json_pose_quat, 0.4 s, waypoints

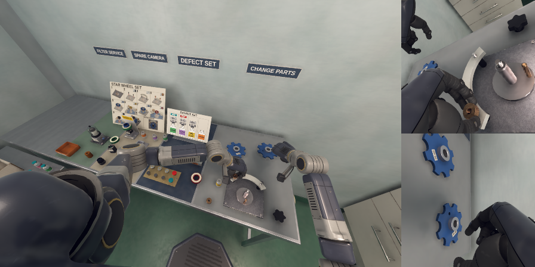R 602 -245 992, 42 -38 -83, 67 75 0, 24, tips 15 20 124, 16 73 126, 6 44 74, -10 40 66, -21 39 59. L 446 -44 950, 1 -1 -100, -41 91 -1, 16, tips 16 -31 124, 24 -62 125, 5 -63 124, -10 -40 61, -21 -40 54. Base. Camera 110 24 1575, 65 21 -73, 31 -95 0
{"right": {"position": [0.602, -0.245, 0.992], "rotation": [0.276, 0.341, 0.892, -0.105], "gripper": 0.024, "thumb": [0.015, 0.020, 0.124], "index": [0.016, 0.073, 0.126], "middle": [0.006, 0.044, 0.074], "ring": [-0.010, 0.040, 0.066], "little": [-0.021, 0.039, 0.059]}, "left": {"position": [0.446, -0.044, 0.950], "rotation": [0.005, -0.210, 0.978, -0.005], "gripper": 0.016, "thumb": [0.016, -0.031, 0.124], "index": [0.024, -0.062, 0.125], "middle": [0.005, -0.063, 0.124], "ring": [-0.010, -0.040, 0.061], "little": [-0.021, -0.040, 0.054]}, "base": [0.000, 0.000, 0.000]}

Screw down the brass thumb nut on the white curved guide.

{"right": {"index": [0.015, 0.073, 0.126]}, "left": {"position": [0.447, -0.043, 0.950], "rotation": [0.001, 0.128, 0.992, -0.004], "gripper": 0.001, "thumb": [0.016, -0.049, 0.118], "index": [0.022, -0.051, 0.121], "middle": [0.005, -0.055, 0.121], "ring": [-0.010, -0.041, 0.058], "little": [-0.021, -0.040, 0.053]}}
